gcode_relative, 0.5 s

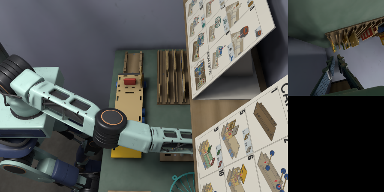R 685 102 103, 0 95 -30, -100 0 0, 13. Base. Camera 515 -562 1024, -8 57 -82, 100 3 -7

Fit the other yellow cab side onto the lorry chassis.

G91 G1 X3.8 Y4.9 Z-5.3 A-0.2 B0.1 C0.2 S13.0
